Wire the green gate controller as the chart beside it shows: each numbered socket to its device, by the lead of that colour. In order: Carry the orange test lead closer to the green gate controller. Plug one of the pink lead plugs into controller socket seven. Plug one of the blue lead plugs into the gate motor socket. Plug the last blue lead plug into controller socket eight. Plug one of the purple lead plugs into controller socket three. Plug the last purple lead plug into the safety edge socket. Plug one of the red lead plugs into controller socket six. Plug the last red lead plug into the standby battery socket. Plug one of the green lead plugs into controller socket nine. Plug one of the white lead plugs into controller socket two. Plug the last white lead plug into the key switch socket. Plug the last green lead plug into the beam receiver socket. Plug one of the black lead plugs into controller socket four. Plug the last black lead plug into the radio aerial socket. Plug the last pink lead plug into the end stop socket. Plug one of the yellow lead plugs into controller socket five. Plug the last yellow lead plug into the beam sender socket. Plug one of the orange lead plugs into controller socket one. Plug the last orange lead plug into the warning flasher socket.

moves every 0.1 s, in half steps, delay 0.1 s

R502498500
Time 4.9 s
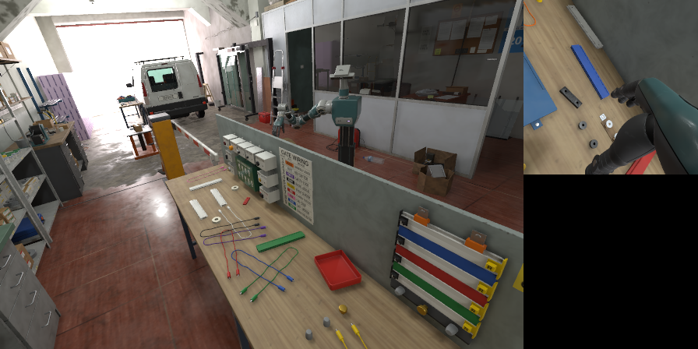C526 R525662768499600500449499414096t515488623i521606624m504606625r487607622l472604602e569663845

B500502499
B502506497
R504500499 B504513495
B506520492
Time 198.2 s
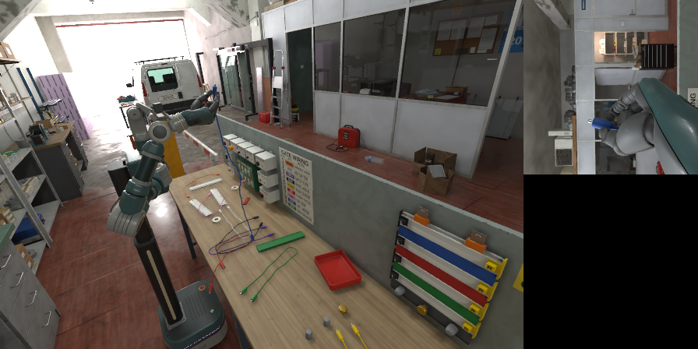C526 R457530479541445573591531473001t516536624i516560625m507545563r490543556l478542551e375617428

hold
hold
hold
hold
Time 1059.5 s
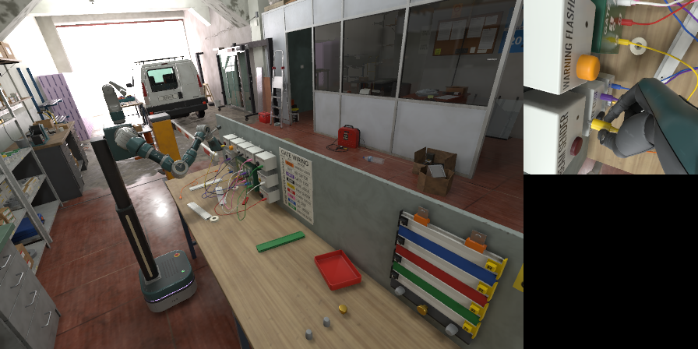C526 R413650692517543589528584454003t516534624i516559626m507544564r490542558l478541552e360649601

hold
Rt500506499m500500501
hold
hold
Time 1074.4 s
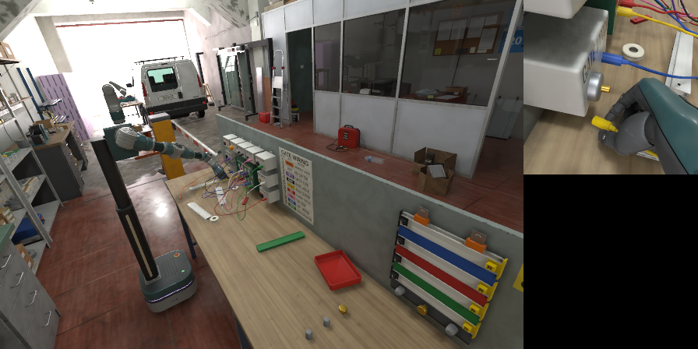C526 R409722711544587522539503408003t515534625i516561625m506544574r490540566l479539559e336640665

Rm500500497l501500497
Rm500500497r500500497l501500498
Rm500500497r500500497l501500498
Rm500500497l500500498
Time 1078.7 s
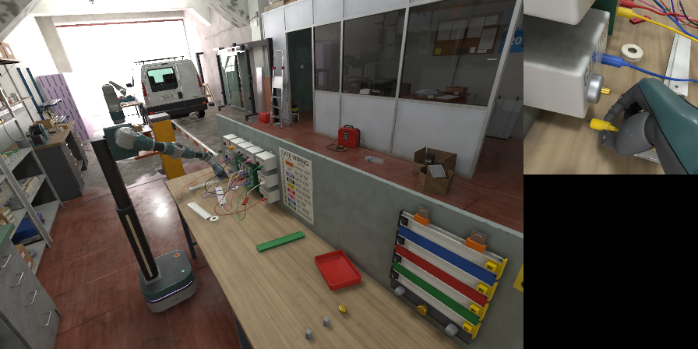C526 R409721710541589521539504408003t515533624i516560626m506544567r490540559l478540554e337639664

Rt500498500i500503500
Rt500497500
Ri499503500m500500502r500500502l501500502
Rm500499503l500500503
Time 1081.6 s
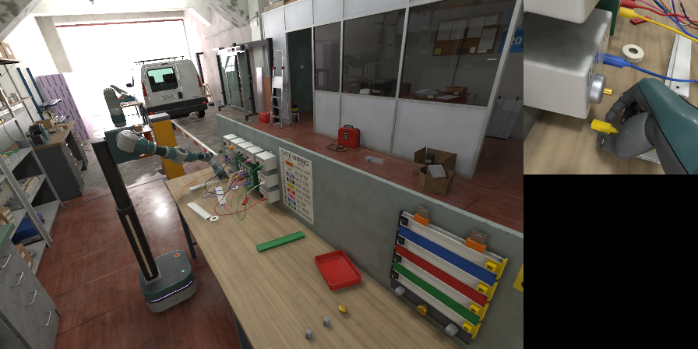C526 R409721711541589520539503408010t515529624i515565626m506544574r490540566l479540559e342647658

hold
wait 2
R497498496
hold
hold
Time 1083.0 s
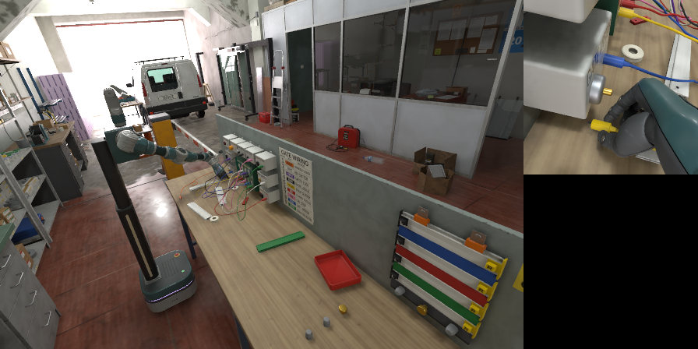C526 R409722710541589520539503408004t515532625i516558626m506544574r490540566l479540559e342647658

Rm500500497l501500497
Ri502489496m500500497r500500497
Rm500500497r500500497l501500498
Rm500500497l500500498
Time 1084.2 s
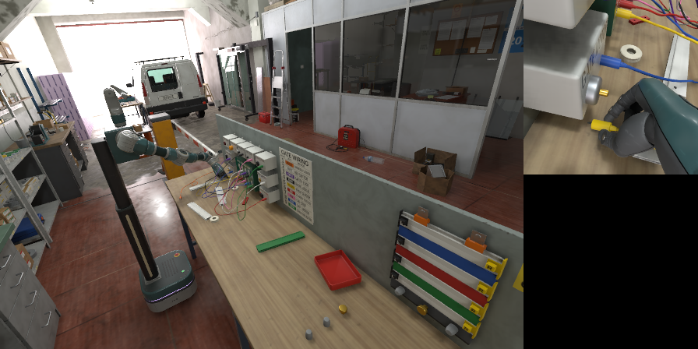C526 R408720710541589521539504408002t515534624i517558626m507545564r490541557l478541552e344648654

R464460480507498495500
R462454478511496494500
R460448479517494495500
R462438478524494498500
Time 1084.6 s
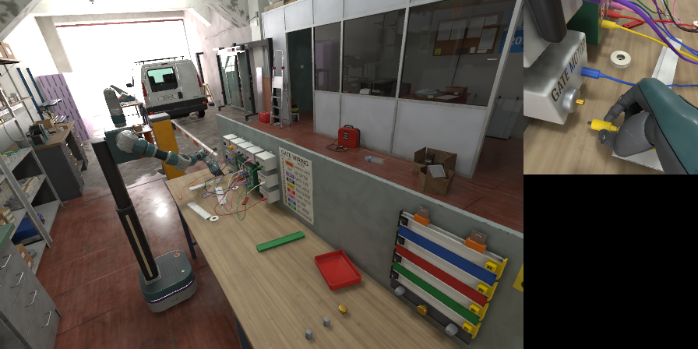C526 R401712706543586527541508409002t515534624i516558626m507545563r490543556l478542551e352653640

R462428478529494503500
R464416478536492508500e511518415
R466408478541490511500e489534417
R469402475545492512500e480536422
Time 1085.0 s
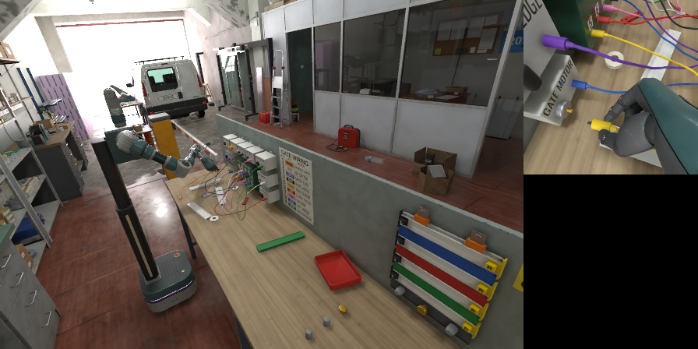C526 R394696701539579548545530416002t515534624i516558626m507545563r490543556l478542551e356656622

R477398474545494514500
R491398473544494517500
R511400472540496517500
R529404468536500518500e514484455
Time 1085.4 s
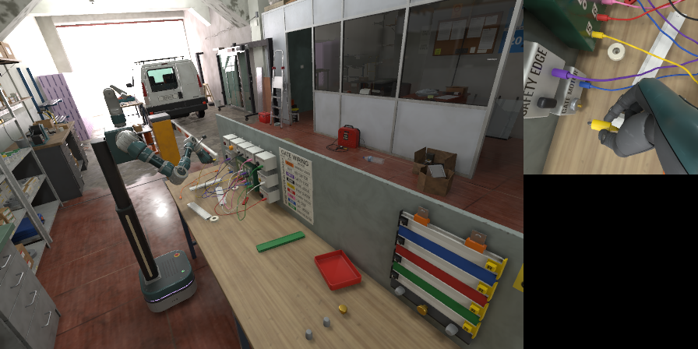C526 R390674696528563572543559432002t515534624i516558626m507545563r490543556l478542551e354661607

R541406468534502520500e518478464
R547408469532502521500e520476474
R557424480528502519500
R566448494519500515500
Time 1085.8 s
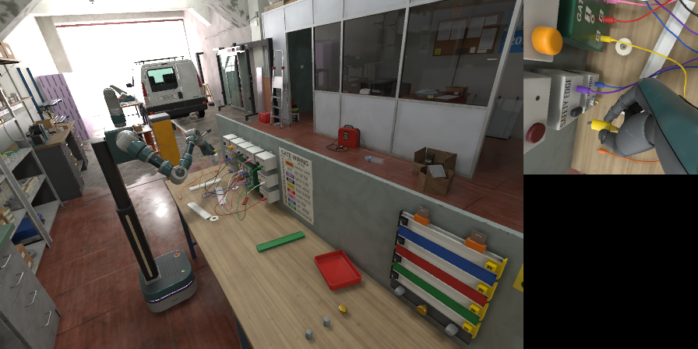C526 R399654690521548585533579448002t515534624i516558626m507545563r490543556l478542551e357657599

R564472507510500510500
R549490514503498506500
R528500511
R509502504
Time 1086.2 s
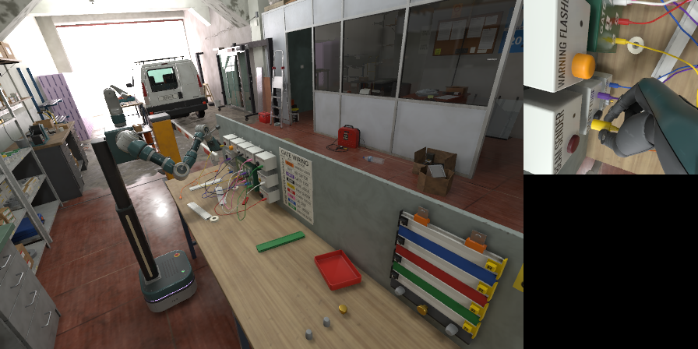C526 R412649691517543589527584454002t515534624i516558626m507545563r490543556l478542551e361653602

hold
hold
hold
hold
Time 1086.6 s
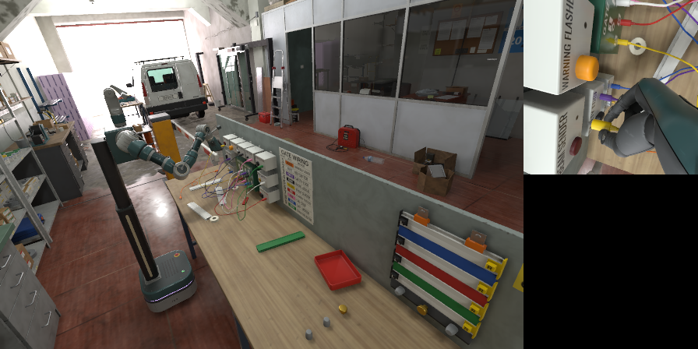C526 R412649691517543589527584454002t515534624i516558626m507545563r490543556l478542551e361652602

R499500504
hold
Rt503514495
hold
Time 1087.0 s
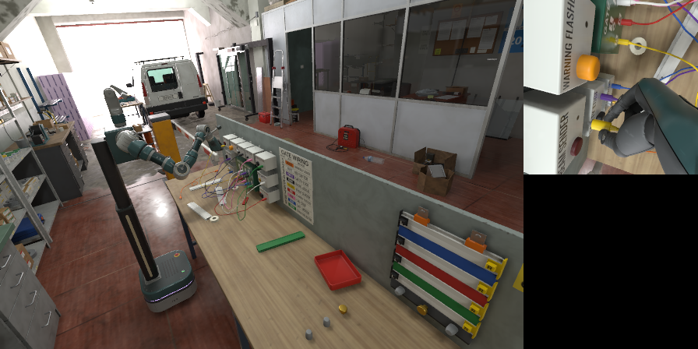C526 R413650692517543589527584454002t515534624i516558626m507545563r490543556l478542551e361652603

hold
hold
R500500502502514498500
R503500506503524495500
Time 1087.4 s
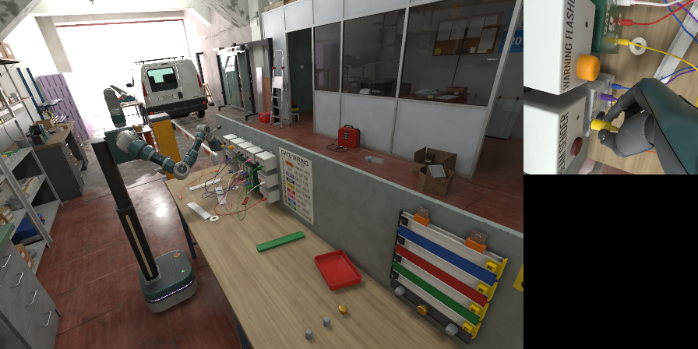C526 R413650692518543588527584453002t516534624i516558626m507545563r490543556l478542551e361652603

R504500509501518496500
R506498509
R505498505
R503498504
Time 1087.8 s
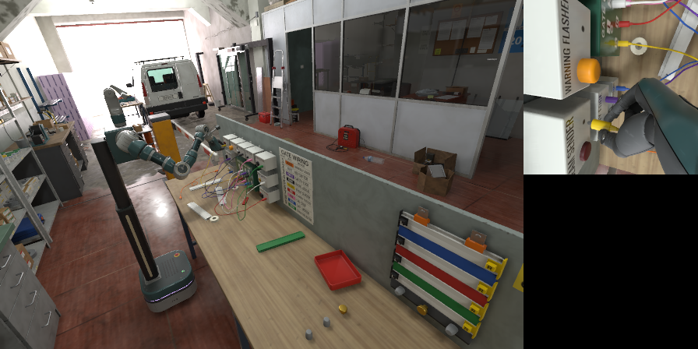C526 R415650693528542586524584452002t516534624i516558626m507545563r490543556l478542551e361653605

R500498502
hold
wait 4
R498500502
R501500504
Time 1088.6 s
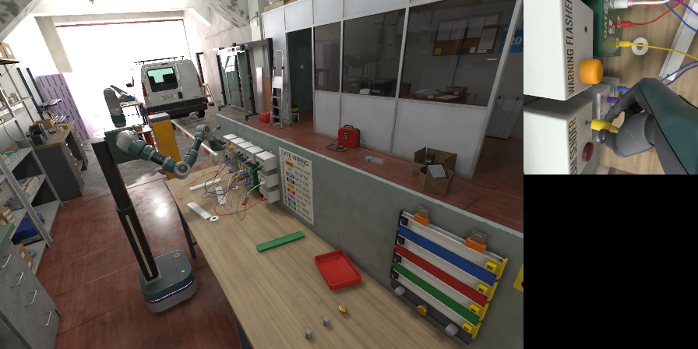C526 R416650693528542586524584452002t516534624i516558626m507545563r490543556l478542551e361653606

R503498506
hold
hold
hold
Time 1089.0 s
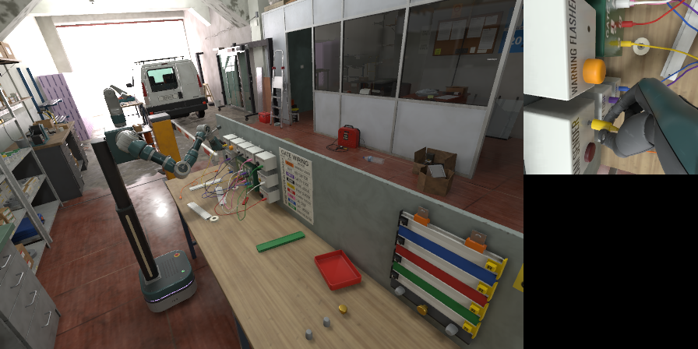C526 R417649694528542586524584452002t516534624i516558626m507545563r490543556l478542551e361653606

R500500502
R503500504t503518494i502483493
Rt504519494i503482493
R503500506
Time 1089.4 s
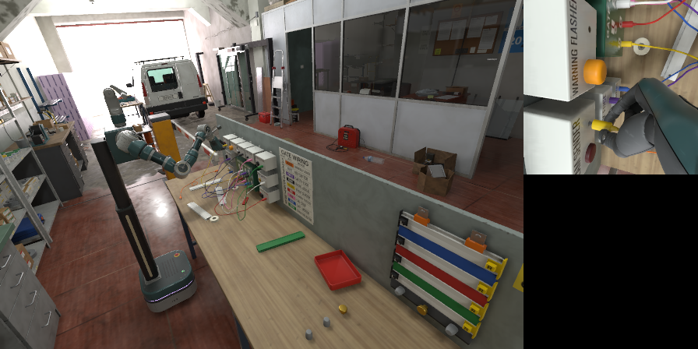C526 R417650694528542586524584452002t515534624i516558625m507545563r490543556l478542551e361652606

R505500505
R505498507
Ri501481492
hold
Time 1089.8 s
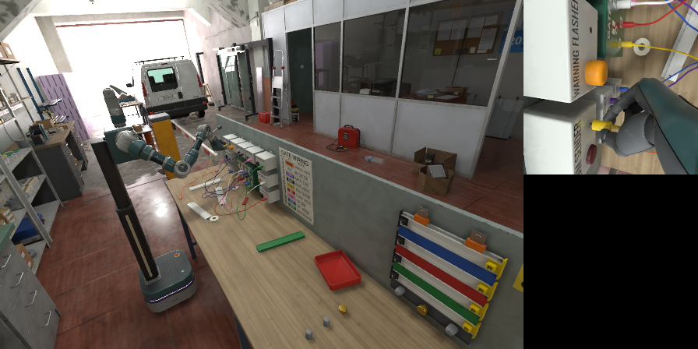C526 R418650694528542586523584451001t514535624i518559626m507545563r490543556l478542551e362652607

hold
hold
R503498506t507519493
Ri504480492
R505496507t507520493
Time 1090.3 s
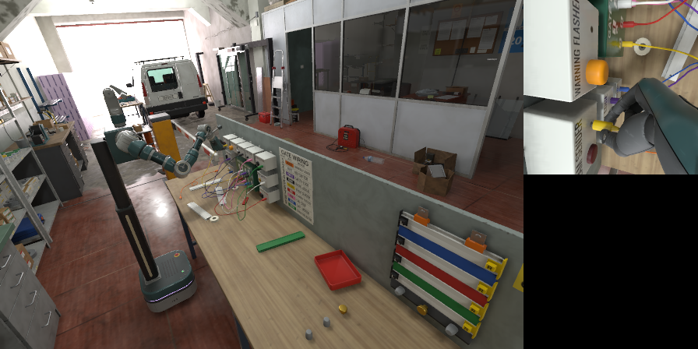C526 R418650695528542586524584451002t514535624i516558625m507545563r490543556l478542551e362652607

hold
R506496509
Rt508518493i500479491
hold
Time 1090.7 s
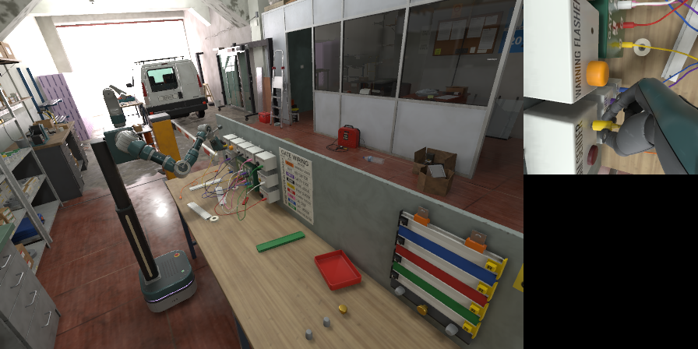C526 R418650694528543586523584451001t513536624i520559626m507545563r490543556l478542551e362652607

Rt509518493i498478490
Rt510517493i495478489
Rt500508497i496491496
Rt499494503i498506503m500499506r500498505l501498505
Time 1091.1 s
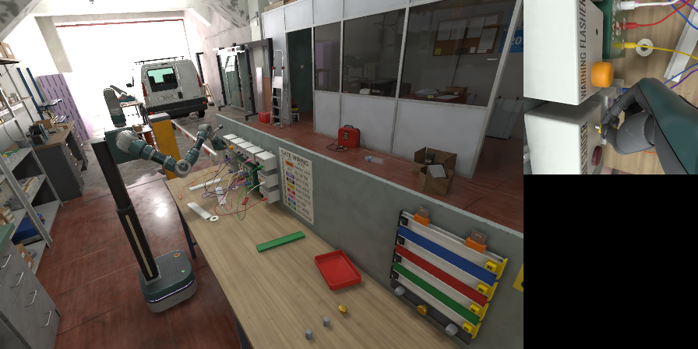C526 R420650695528542586523584451000t516542622i517551623m507545563r490543556l478542551e362651608

R494496501t500498503i499503503m499499512r500498510l501497509
R498496500t502500502i500500502
Rt501504501i501496500m500500506l500500504
Rt501506498i501493497m500500501
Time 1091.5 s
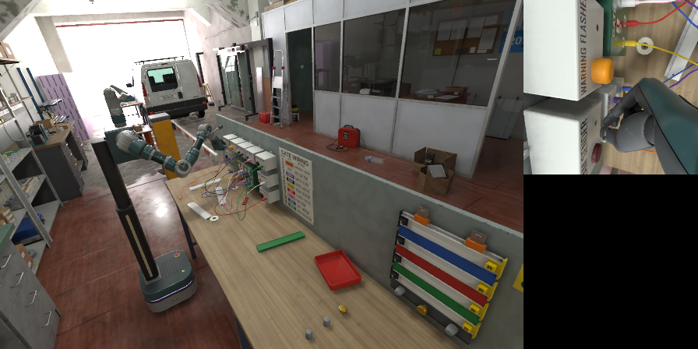C526 R419649696528542586524584452000t515539625i516554626m506544573r490540565l479539559e362652608

Rt501514495i502485494m500500497r500500498l500501498
Rt502521491i504479491r500500497l501500497
Rt500506499i500499500m500500497l501500497
Rt501503500i500502501l500500499
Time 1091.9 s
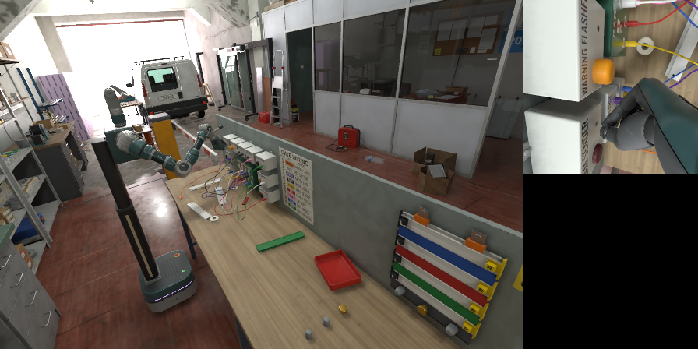C526 R419649696528542586524584452000t514539625i517548625m506544572r490541564l479539558e362651608

Rt501504499m500500501r500500501l500500501
Rt501506498i501497499m500500501r499500500l500500501
Rm501500500l500501500
Rm500500498r500500499l500500499
Rt500504498i500499499m500500499
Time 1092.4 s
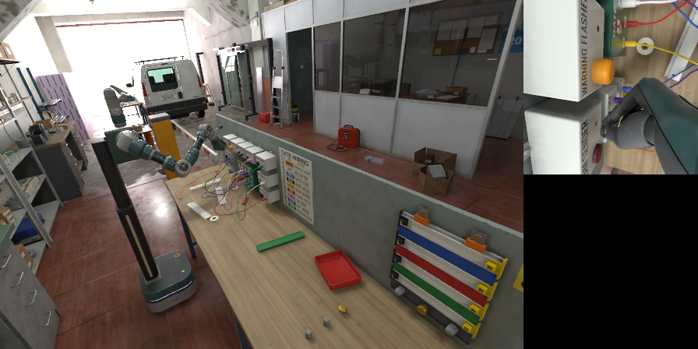C526 R419649696528542586524584452000t514540625i517551625m507544571r490541563l478540557e362651608

Rt500502499i500501500m500500501r500500501l500500501
Rm500500502r500500502
Ri500501500m500500502
Rl501500501
Rm500500501r500500501
hold
hold
hold
Ri500502500
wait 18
Rt500503499
hold
hold
hold
hold
hold
hold
hold
hold
hold
hold
hold
R474494492t501502499i500503501
R450492483t500497499i499508501
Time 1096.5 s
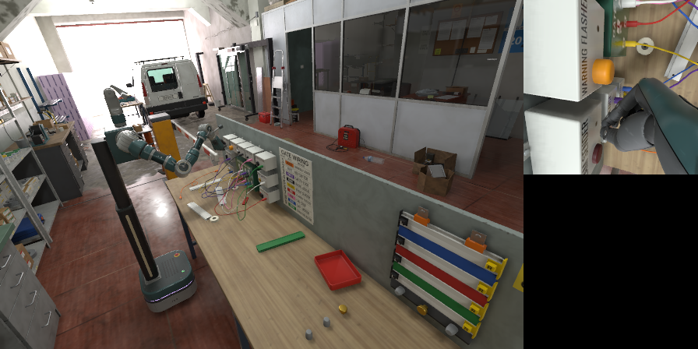C526 R419649696528542586524584452000t514539625i518550625m506544573r490540565l479540559e362651608

R421498480495496497500t500491500i498513501m500500501r500500501l500499501
R406508486489490494500t500490500i498512500
R408530506479484487500
R417550527473478485500e492508501
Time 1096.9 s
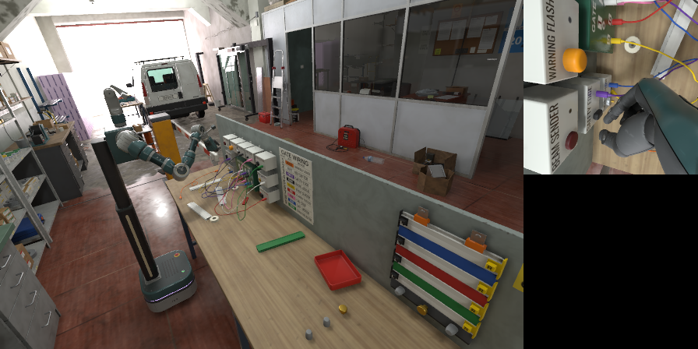C526 R405649692526544586527582450005t514532624i516560627m506544574r490540566l479539559e359656604

R427564544468474481500t501500500e497504515
R435568548466474480500e498502525
R444576549464476480500
R455582545464482480500
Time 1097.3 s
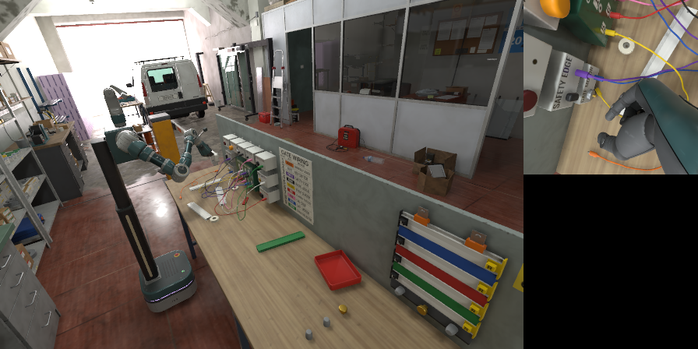C526 R390662699519559578546565440009t515530624i516564626m506544574r490540566l479539560e357657607

R474590537464492480500
R493596532464504480500t500501500e487506553
R512598524466514480500e486504559
R526596518470522479500e481502564
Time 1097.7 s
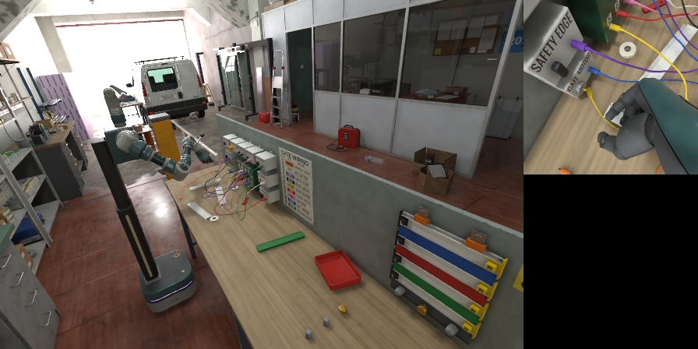C526 R384682707524575562558540429009t515530624i516564626m506544574r490540566l479539560e355659617

R531592513472524481500e475502567
R531586513474524482500e471500574
R526574510479522483500e470498572
R522560508481518487500
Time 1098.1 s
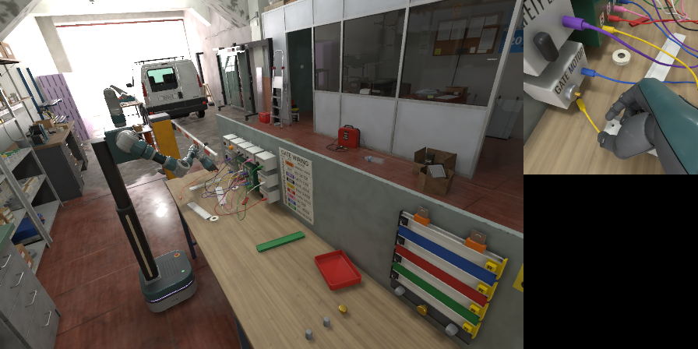C526 R392702709543581540549516414008t515531624i516564626m506544574r490540566l479539560e350659631

R515542505488512492500
R509526503493508495500
R502512500
hold
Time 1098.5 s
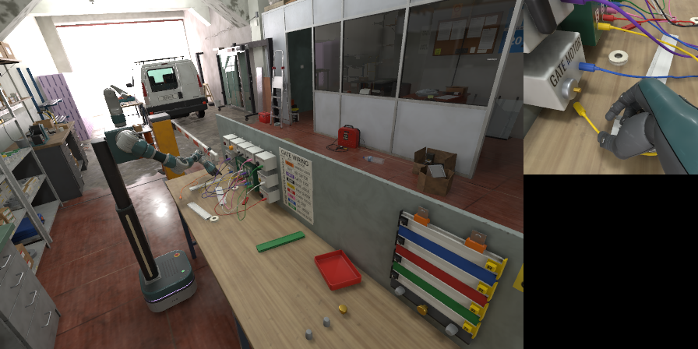C526 R396712710552581527541504409008t515531624i516564626m506544574r490540566l479539560e345658641

hold
R513516502e505488515
R529532505500502498500e502476532
R532542507e496476543
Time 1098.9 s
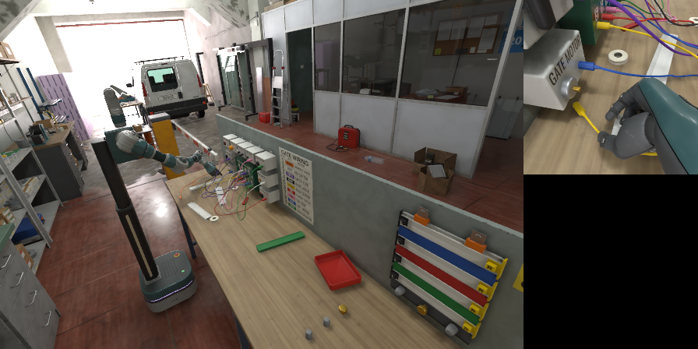C526 R397714710552581527541504409008t515531624i516564626m506544574r490540566l479539560e345657643

R521544506500502500500e485480543
R511532502e488488533
R500514500
R498504498
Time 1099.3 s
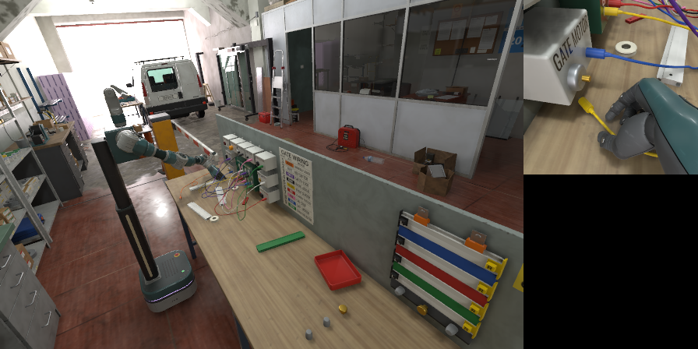C526 R403722711553581526539503408008t515531624i516564626m506544574r490540566l479539560e343653650

hold
Ri499500499
hold
Rt500502500i500497500
Rt500504500
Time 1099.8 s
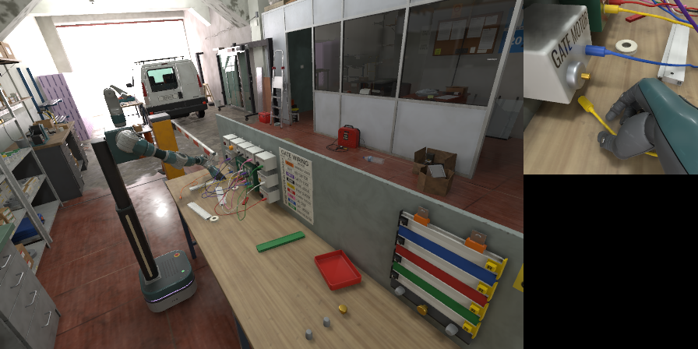C526 R403723711553581526539503408008t515531624i515564625m506544574r490540566l479539560e343653651

Rt500504500
Rt500504500i501495500
Rt500504500
Rt500504500i500495500
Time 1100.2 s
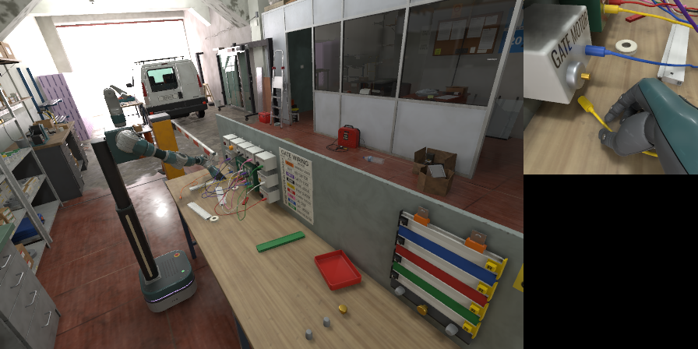C526 R403723711553581526539503408001t515535624i516560626m506544574r490540566l479539560e343653651

Rt500504500i500495500
Rt499504500i500494500
R496500503t500504500i501493499
R488502514500494500500t500505500i501493498
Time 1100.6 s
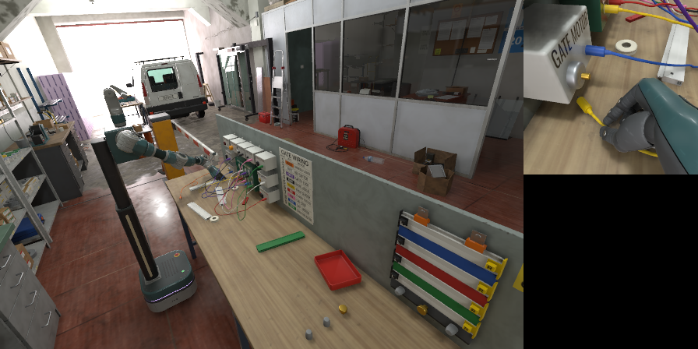C526 R403723711553581526539503408000t515539625i516555627m506544574r490540566l479539560e343653651

R480502526500488500500t500506500i501492498
R475502531500486500500t500504500i501495499
R475502533500486500500t500506497i502490497m500500499r500500499l500501499
R475504533500486500500t500511495i502484494m500500497r500500497l501500497
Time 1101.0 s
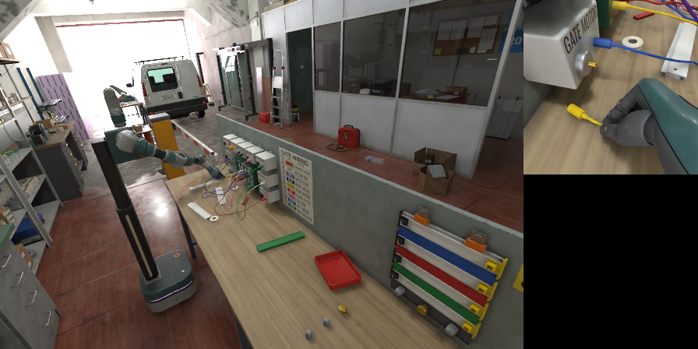C526 R400723716551581530546503411000t516542625i517554626m506544574r490540566l479539560e341653652

R473504533500484500500t500515494i502483494l501500497
R471502530500486500500m500500497r500500497l501500497
R468504528500486500500t501517494i503485494m500500497r500500497l501500497
R466504526500486500500m500500497r500500497
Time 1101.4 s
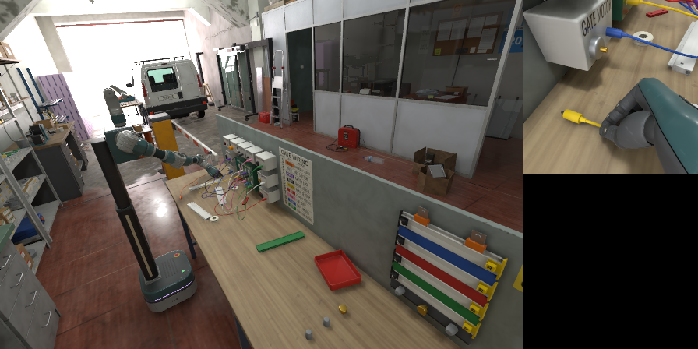C526 R395723723548581535555503416000t516541625i517550625m506544570r490540563l479539556e339654654

R464504525500486500500m500500497r500500497l500500498
R463502523500486500500m500500497r500500497l500500498
R463502519500486500500t500515495m500500497
R459502509498488500500m500500497r500501498l500501498
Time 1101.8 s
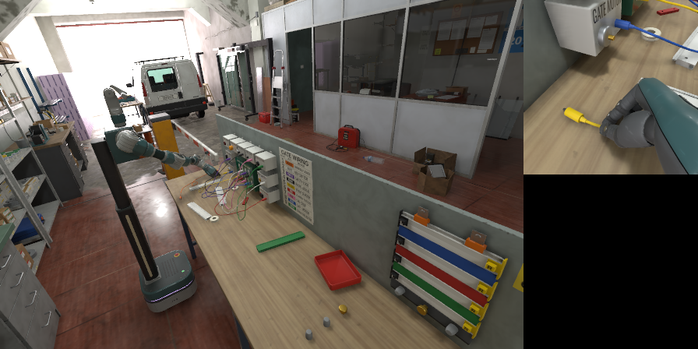C526 R388723728545580539563503422000t516542625i517551626m506544567r491540559l479539553e337655654

R458504501498490500500m500500497
R458504491500492500500m500501498
R460504483r499501499l500501499
R463504476500496500500m500501499
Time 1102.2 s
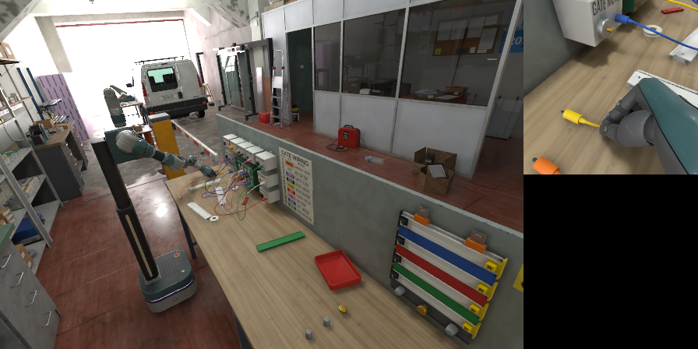C526 R380723728542580542568503427000t517542625i517552626m506544563r491541557l479540552e338658650

R465504474r499501499
R464504472498498500500r500501499l500501500
R464504472498498500500
R466504471r500501499
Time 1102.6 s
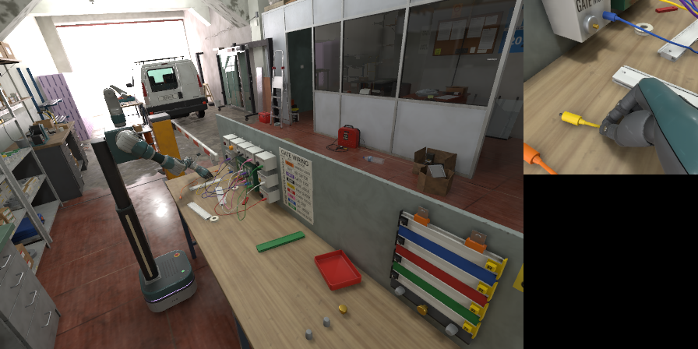C526 R373723723541580543569503428000t517542625i517551626m506545563r490542556l478541551e339662644

R464504472500498500500
R464506472500496500500
R467504473
R478504482
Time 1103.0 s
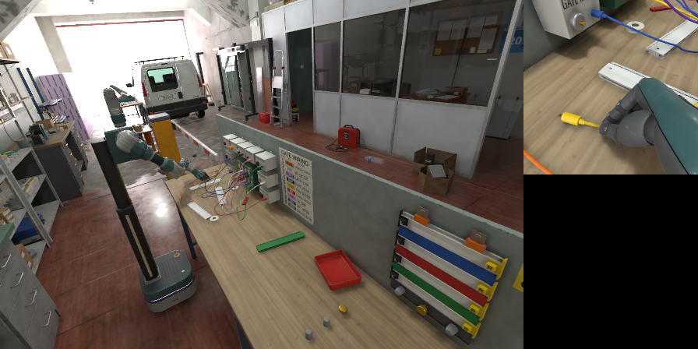C526 R367723718540580544571503430000t517542625i517551626m506545563r490543556l478542551e339665638

hold
R497504496498500500500
hold
R498500500500500500500
Rt499508496i501491496m500499503r500499502l500499501
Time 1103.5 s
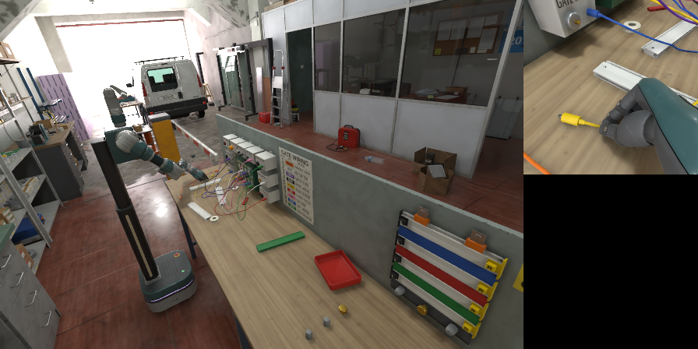C526 R365723717540580544571503430000t517542625i517551626m506545563r490543556l478542551e339666635

R498498498498500500500t499495499i500504499m500498507r500498506l501498505e491506497
R500488500t499487500i499513500m500499507e489510496
R505476505t499485500i498515500m500500505l501499506e496502501
R518472521t499490500r500500502l500499504
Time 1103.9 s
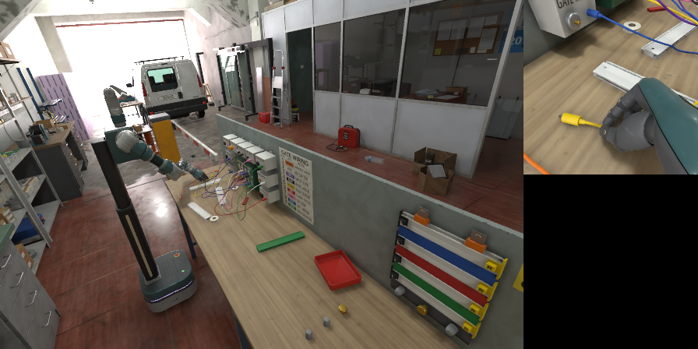C526 R365722717540581543571503430000t516538624i516555625m506543569r490541561l479540555e338667635

R526478534500498500500i499504500m500500502r500500502
R525488536500496500500m500500502r500500502l500500502
R519494527m500500502r500500502e510480525
R508496513500498500500m500500502r500500502e511484516
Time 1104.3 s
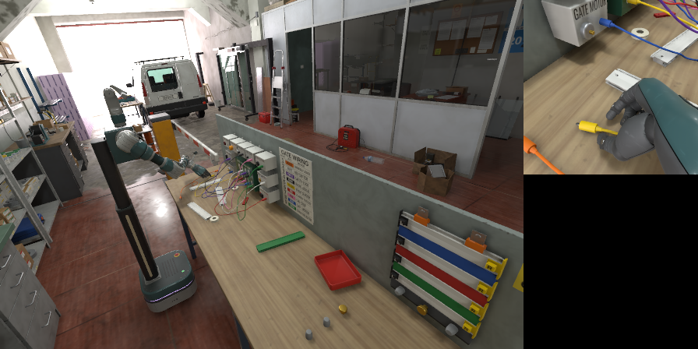C526 R370718722539581544572503431012t515528624i515566625m506544572r490541564l478539559e338665639

R501498504
Rm500500502r500500501
hold
hold
hold
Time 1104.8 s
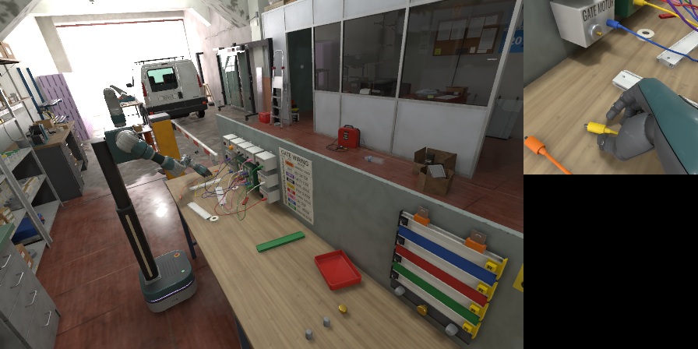C526 R371718724539581544573503431012t515528624i515566625m507544574r490541566l478539560e339663641

R507514507500494498500
R514528512500490498500
R510526508500492498500
R501514504
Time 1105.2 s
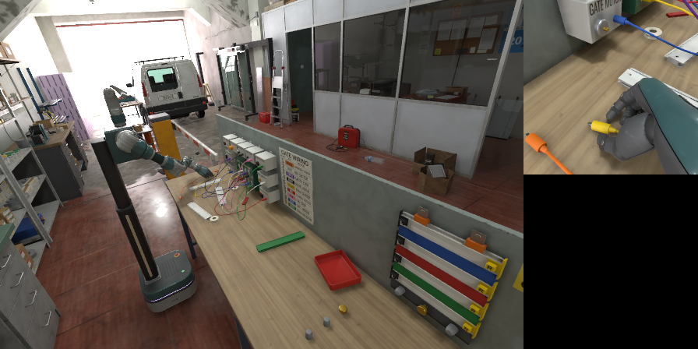C526 R373722726537581546575502434012t515528624i515566625m507544575r490541566l478539560e339663641

R498506500
hold
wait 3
R498498498
hold
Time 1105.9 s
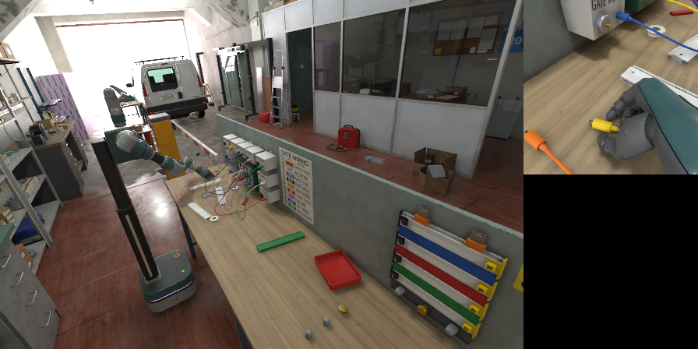C526 R373723726537581546576502435012t515528624i515566625m507544575r490541566l478539560e338663642

hold
hold
R500500498
R500502498
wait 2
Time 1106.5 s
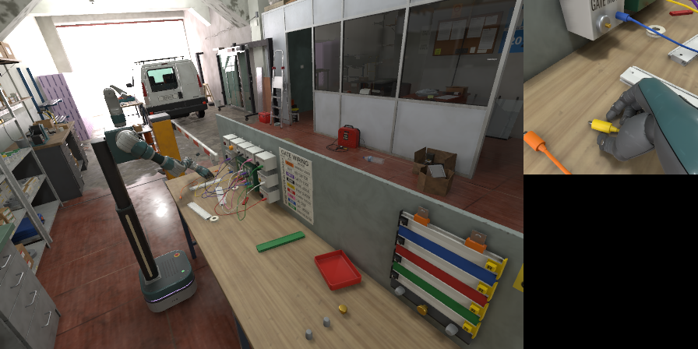C526 R374723726537581546576502435012t515528624i515566625m507544575r490541566l478539560e339663641

R496502501
Rt500503500i500498500
Rt500505500i500496500
R498502500
Rt500505500i500495500
Rt500504500i500495500
